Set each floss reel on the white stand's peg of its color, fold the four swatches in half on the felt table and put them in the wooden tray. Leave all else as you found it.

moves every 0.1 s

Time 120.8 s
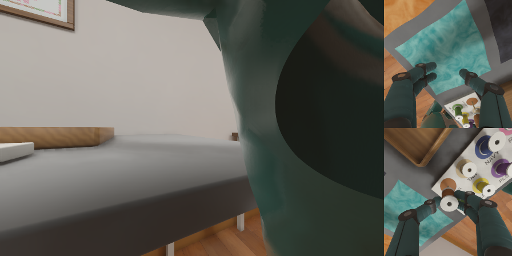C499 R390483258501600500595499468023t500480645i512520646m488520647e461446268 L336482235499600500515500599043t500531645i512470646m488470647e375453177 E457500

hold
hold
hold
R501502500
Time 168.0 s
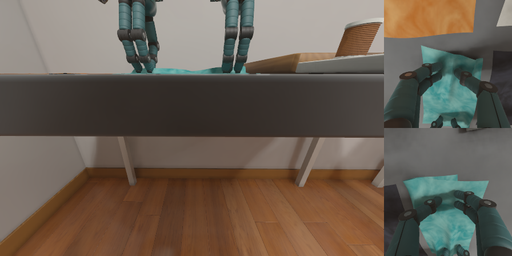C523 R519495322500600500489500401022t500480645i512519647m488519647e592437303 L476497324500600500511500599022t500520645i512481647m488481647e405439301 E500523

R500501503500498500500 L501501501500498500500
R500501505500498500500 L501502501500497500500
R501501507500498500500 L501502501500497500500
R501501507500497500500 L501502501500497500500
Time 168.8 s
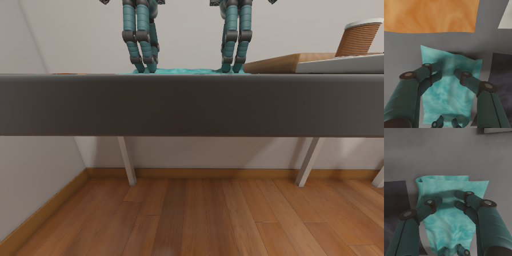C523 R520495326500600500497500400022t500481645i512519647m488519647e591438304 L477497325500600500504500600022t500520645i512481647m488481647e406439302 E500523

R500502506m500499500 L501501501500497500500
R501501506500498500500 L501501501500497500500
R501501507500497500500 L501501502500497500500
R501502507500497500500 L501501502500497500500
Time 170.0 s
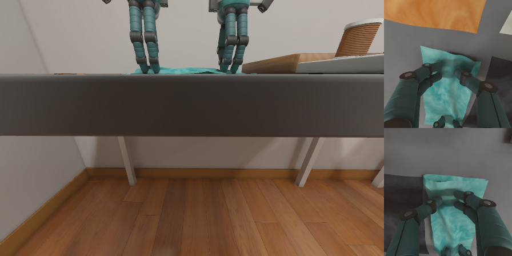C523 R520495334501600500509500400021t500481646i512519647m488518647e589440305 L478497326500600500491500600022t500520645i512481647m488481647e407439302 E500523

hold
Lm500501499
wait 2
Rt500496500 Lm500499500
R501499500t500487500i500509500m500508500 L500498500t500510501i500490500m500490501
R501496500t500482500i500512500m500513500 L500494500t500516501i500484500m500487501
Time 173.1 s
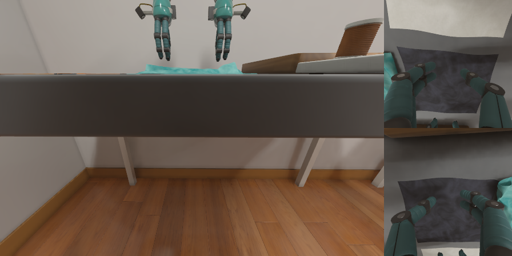C523 R525484378500600500499500400046t500468646i512531647m488531647e555442312 L476485379500600501501499600046t500532646i512469647m488469647e447442311 E500523

hold
R500502501 L500503501
R501505502 L499506502
R502509502 L499509503
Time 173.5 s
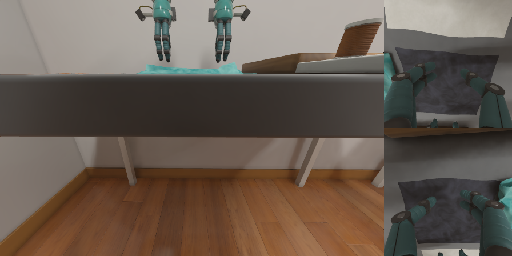C523 R525485379500600500499500400046t500468646i512531647m488531647e555443312 L476487379500600501501499600046t500532646i512469647m488469647e446443312 E500523

R503511502 L499512504
R503514502 L499515503
R502515502500501501500 L499516503
R501513501 L499513502
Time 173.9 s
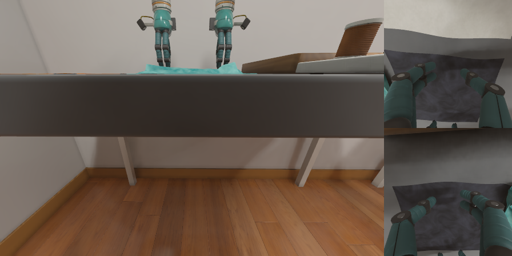C523 R526491380500600500498500400046t500468646i512531647m488531647e557445313 L475492381500600501501499600046t500532646i512469647m488469647e446446312 E500523

R501510500 L500511500
R500507500 L500507500
R500505500 L500505500
hold
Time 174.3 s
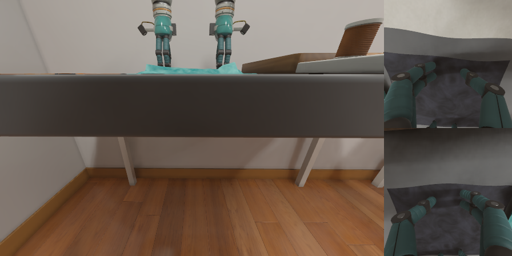C523 R526495380500600500498500400046t500468646i512531647m488531647e559447313 L475496381500600501502499600046t500532646i512469647m488469647e445447313 E500523

hold
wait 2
R500501500 L500501500
R500502500 L500502500
R500502500
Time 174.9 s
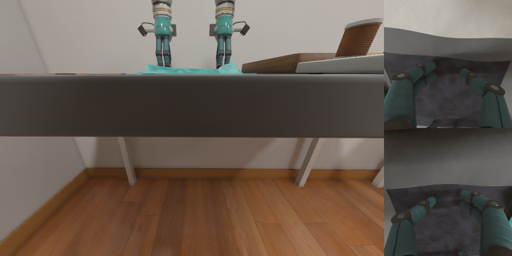C523 R526495380500600500498500400046t500468646i512531647m488531647e559447313 L475497381500600501502499600046t500532646i512469647m488469647e444448313 E500523

R500502500 L499502500
R500503500 L500503500
R500504500
hold
Ri500501500
R500503500 Lm500499500
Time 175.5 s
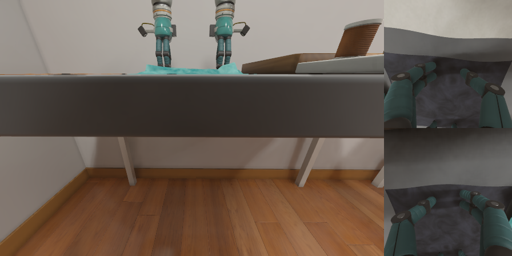C523 R526495380499600500498500400046t500468646i512530646m488531646e559448313 L475497380500600501501499600046t500533646i512469646m488470647e444448313 E500523

hold
Ri500502501
hold
Lt500499499m500499500
hold
Rt500505500i500497501m500497501 Lt500495500i500504500m500504500
Ri500496500m500496500 Li500505500m500505500
R500503501t500505500i500495500m500495500 Lt500496500m500505500
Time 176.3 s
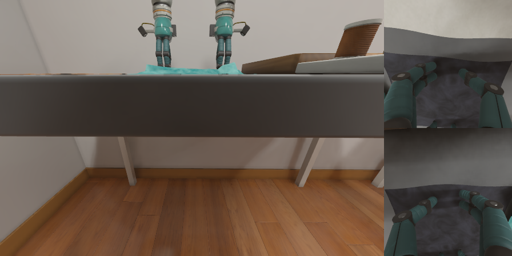C523 R526495379499600500498500400041t500471646i512529647m488529647e560447313 L475497380500600501502499600041t500529645i512470646m488472647e444448313 E500523

Rt500505500i500495500m500495500 L499503502t500495500i500505500m500505500
Rt500505500i500495500m500495500 Lt500495500m500505500
R500503502t500506500m500495500 Lt500495500i500501500m500505500
Rt500505500i500494500m500494500 Lt500495500m500505500
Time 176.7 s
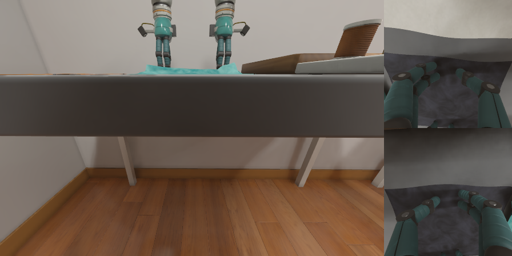C523 R526495379499600500498500400033t500477646i512527647m488526647e559448314 L475497380500600500501500600032t500523645i512470647m488477647e444448313 E500523

Rt500505500m500494500 Lt500495500m500505500
Rt500506500i500494500m500498500 Lt500495500i500501500m500505500
Rt500505500i500494500m500498499 Lt500495500i500501500m500505500
R500503502500500499500t500505500i500494500 Lt500495500m500505500
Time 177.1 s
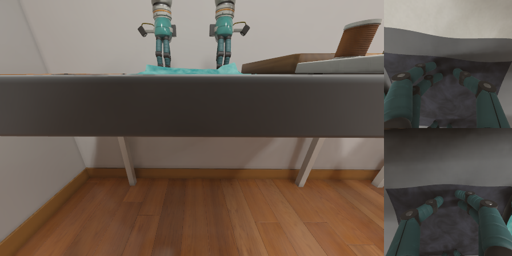C523 R526495379499600500498500400025t500482646i512521647m488527647e559447313 L475497381500600501501499600025t500519645i512469647m488483647e444448313 E500523

Rt500505500i500494500 Lt500495500i500501500m500505500
Rt500506500i500497500 Lt500494500i500501500m500505500
Rt500506500i500498499 L500503500t500499500m500505500
Rt500506500m500501500 Lm500505500
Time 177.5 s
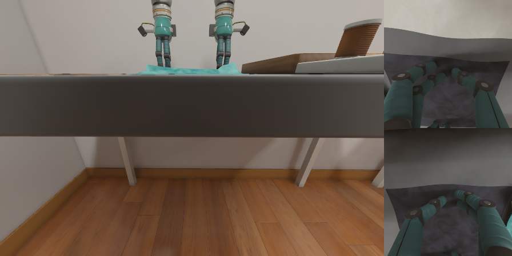C523 R526495379500600500498500400017t500489646i512520648m488525646e558447313 L475497381500600501501499600020t500516646i512469647m488488647e444448313 E500523

Rt500506500 Lt500500499m500505500
Rt500506500 Lm500505500
Rt500505497i500496499m500496499 Lm500505500
Rt500513493i500489497m500489498 Lm500505500
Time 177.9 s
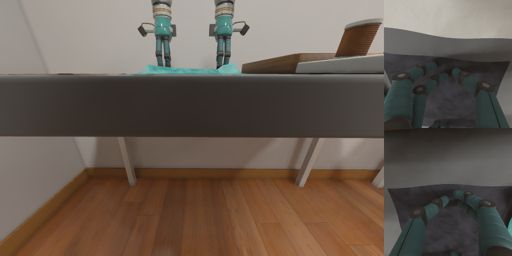C523 R526495380500600500498500400011t500494646i512518646m488525646e559447313 L475497381500600501502499600017t500517646i512470646m488494647e444448313 E500523

Rt500501499i500495500m500496500 Li500499500m500506500
Rt500496502i500497501m500497501 Lt500492497i500506499m500506497
Ri500498501m500497501 Lt500484493i500513497m500511493
Ri500496501m500496501 Lt500479490i500518496m500515491
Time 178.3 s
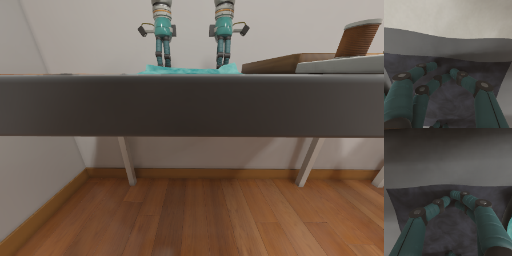C523 R526495379500600500498500400004t500495645i512512646m488521646e559448313 L475497381500600501502499600005t500509643i512474646m488501645e444448313 E500523

R500501501i500496500m500495500 L500500501t500502503i500500501m500499502
R500501501i500495500m500495500 L500499500t500503504i500500503
Ri500495500m500494500 Lt500502504i500500503
Ri500495500m500498499 Lt500497501i500503501
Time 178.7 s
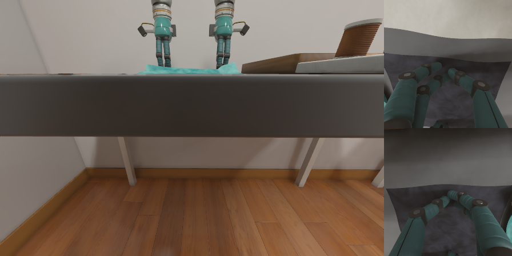C523 R526495379500600500498500400002t500494645i512506647m488519647e558447313 L475497380500600501502499600002t500508645i512480647m488499647e444448313 E500523

Ri500495500m500499499 Lt500496500i500505500m500501500
Rt500502499i500498499m500496499 Lt500495500i500506500
Rt500510495i500492496m500490497 Lt500495500
Rt500517491i500487493m500485495 Lt500497500i500508500m500499500
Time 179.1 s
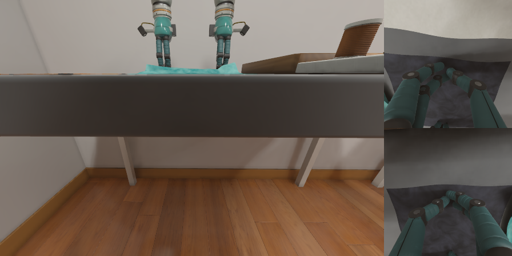C523 R526495380500600500498500400000t500496645i512504646m488515646e558447313 L475497381500600501501499600000t500505646i512485647m488498647e444448313 E500523

R500498500t500509495i500493496m500492497 L500500500t500513499i500499500m500486499
R500494500t500487501i500512500m500511501 L500496500t500523498i500489500m500481500
R500494500t500467503i500527501m500528503 L500495500t500532497i500480499m500477499
R500497499t500464503i500533501m500530503 L500497499t500527499i500475500m500473500
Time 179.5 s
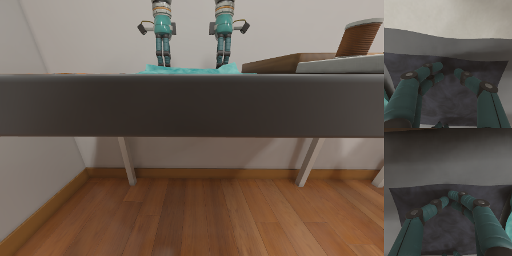C523 R526494379500600500498500400013t500486645i512513646m488519645e558447313 L475495381500600501501499600029t500526645i512478647m488481647e445447313 E500523

R500499498t500473501i500527500m500521501 L500499499t500516501m500479500
L500499499m500486500
R500500498 Lt500501501
R500500498i500502500 L501500499
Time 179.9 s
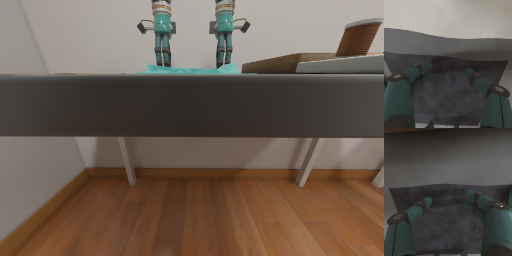C523 R526493379500600500498500400063t500460646i512539646m488540647e560446313 L475495380500600501502499600064t500542646i512461647m488461647e444447313 E500523

R501500498t500499500 L501500498
hold
R500500498
R500501498 L500501499499501500500
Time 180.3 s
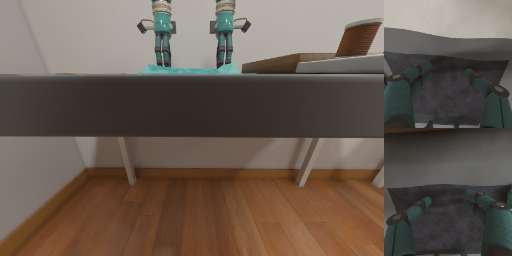C523 R526493378500600500498500400064t500459646i512540646m488540647e561446313 L475495380500600501501499600064t500541646i512460647m488460647e443447313 E500523

R501501498
L501500499
R500500498 L500500498
R500500498
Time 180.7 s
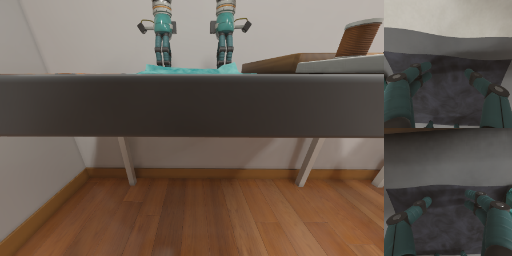C523 R526494377500600500498500400064t500459646i512540647m488540647e563446313 L475495379500600500502500600064t500541646i512460647m488460647e443447313 E500523

R500501499 L500501499
R500503500 L501503500
R501504500 L500504500
R501504500 L500504500
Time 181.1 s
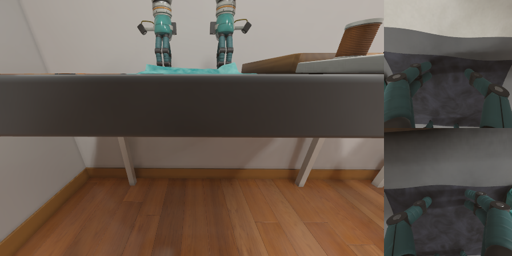C523 R526494377500600500498500400064t500459646i512540647m488540647e563446313 L476496379500600500502500600064t500541646i512460647m488460647e442447313 E500523

R500503500 L499503500
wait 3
R500501500 L500501500
R500502500 L500502500
R500504500 L500503501
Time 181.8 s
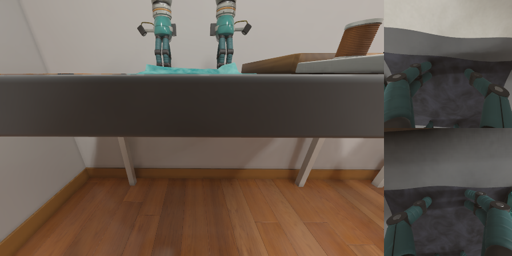C523 R527495377500600500498500400064t500459646i512540646m488540646e564447313 L475497379500600500502500600064t500541646i512460647m488460647e442447313 E500523

L500503501i500499500
L500504501
hold
Rm500501501 Li500499500
Ri500501501
Rm500502501
Ri500502501
Lt500501499m500500499
Ri500502500
hold
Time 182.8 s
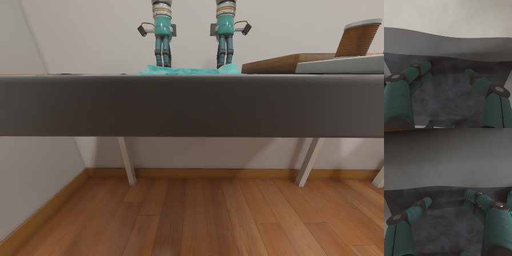C523 R527495377500600499498499400063t500459646i512539647m488539647e563447313 L475497379500600500502500600064t500541645i512460646m488460646e442448313 E500523

Rm500503501
Rt500501500i500501500m500501501 Lt500499501i500500501m500501501
Rt500505500i500495500m500495500 Lt500495501i500505501m500505501
Ri500495500
Rt500505500i500495500m500495500 Lt500495500i500505500m500505500
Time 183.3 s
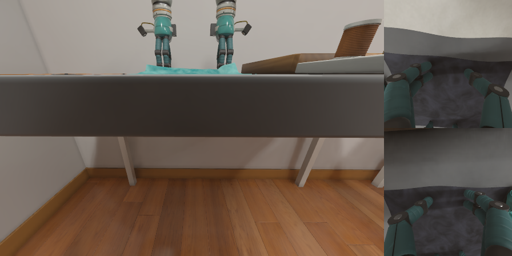C523 R527495377500600499498499400060t500462646i512538647m488538647e563447313 L475497379500600500502500600062t500540646i512461647m488462647e442448313 E500523

R500504502501501500500t500505500i500495500m500495500 L500504501t500495500i500505500m500505500
Rt500505500 Lt500495500m500505500
Rt500505500i500495500 Lt500495500i500501500m500505500
Rt500506500m500495500 Lt500495500m500505500
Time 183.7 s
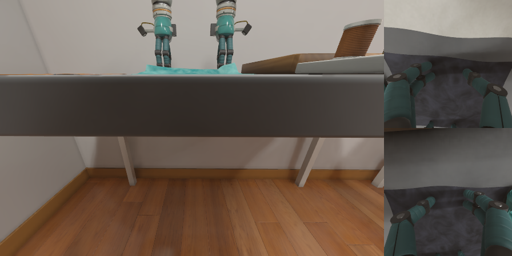C523 R527495377500600500498500400054t500467646i512537647m488537647e564447313 L475497379500600500502500600056t500537646i512461647m488467647e442448313 E500523

Rt500506500i500495500 Lt500494500m500505500
Rt500506500i500495500m500495500 Li500501500m500506500
Rt500506500i500499500m500500499 Lt500494500
Rt500506500m500501500 Lt500494500m500501500
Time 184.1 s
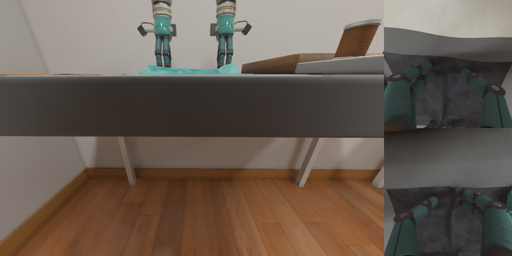C523 R527495377500600500498500400047t500472646i512536647m488535647e564447313 L475497379500600500502500600052t500534646i512461647m488468647e442448313 E500523

Rt500506500m500501500 Lt500494499
Rt500507499i500499500 Li500504500m500505499
Rt500507499i500499500 L500504500t500486496i500511498m500513497
Rt500507499 Lt500479493i500518497m500519495
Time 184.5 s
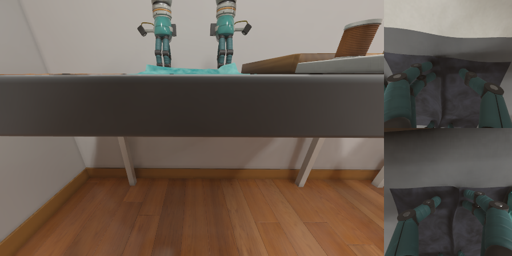C523 R527495377500600500497500400041t500479646i512538647m488536646e564447313 L475497379500600500502500600043t500527645i512463646m488471646e442448313 E500523

Rt500505500 Lt500480493i500519497m500518496
Rt500505500 Lt500485495i500517497m500514497
Rt500505500 Lt500490498i500513498m500511498
R500501500500500500500t500505500 L500500500t500508507i500500503m500497504
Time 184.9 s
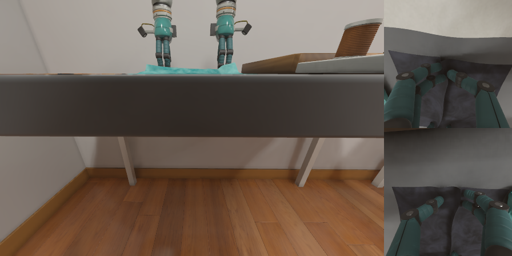C523 R527495377500600500497500400037t500484646i512538647m488536646e564447313 L476498379500600500502500600002t500506638i512483643m488491642e442448313 E500523

Rt500505500i500499500 Lt500508508i500498504m500496505
Rt500505500 Lt500506505i500499503m500498503
Rt500505500 Lt500499502i500501502m500502502
Rt500506500 Lt500497501i500503501m500503501
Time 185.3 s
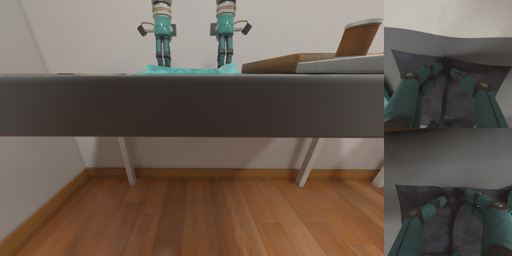C523 R527495377500600500497500400031t500489646i512538647m488536646e564447313 L475497379500600500502500600009t500512645i512484646m488488646e441447313 E500523

Rt500506500 Lt500496500i500504500m500504500
Rt500506500 Lt500495500i500505500m500506500
Rt500506499 Lt500495500i500505500
Rt500506497i500495500m500495500 Lt500495500i500505500m500501500
